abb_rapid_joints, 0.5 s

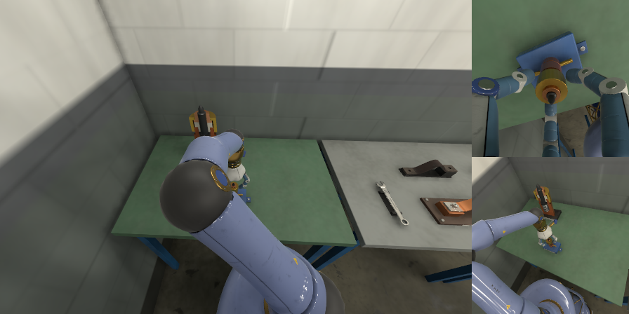R joints -76 40 -65 113 44 58 132, 432 184 102, -1 0 -100, -80 -60 1, 47, tips 0 -31 147, 27 15 146, -27 16 147. Torso joints 549. Base. Camera 20 155 723, 68 3 -73, 4 -100 0
MoveAbsJ [-75.7,40.3,-65.4,112.6,44.4,57.7,131.7], vmax, fine, tool0;
g_MoveTo 46.8;
Set_thumb [0.0,-31.4,146.6];
Set_index [27.4,15.4,146.5];
Set_middle [-26.9,16.1,146.8];
Set_torso [549.3];
Set_base [0.0,0.0,0.0];

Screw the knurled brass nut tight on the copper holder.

MoveAbsJ [-68.2,32.7,-53.2,112.5,33.5,52.0,88.5], vmax, fine, tool0;
g_MoveTo 47.4;
Set_thumb [0.0,-31.8,146.6];
Set_index [27.6,15.7,146.4];
Set_middle [-27.5,16.3,146.7];
